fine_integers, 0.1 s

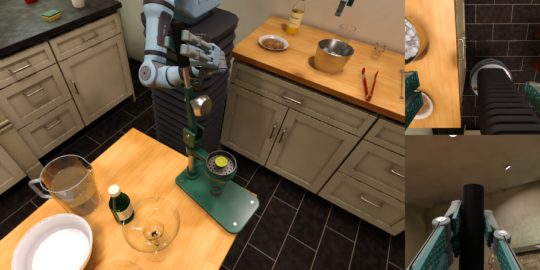R 352 -529 453, 6 -80 60, -96 -21 -19, 25. L 552 212 354, 0 0 -100, 0 -100 0, 120. Camera 644 -900 702, -34 58 -74, 83 56 5
35168,-52868,45308,6935,-8180,17305,2471,55178,21228,35411,-31407,4,23,12000

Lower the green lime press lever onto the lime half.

38631,-53258,45683,8343,-7106,16542,1907,55145,21198,35418,-31412,6,28,12000
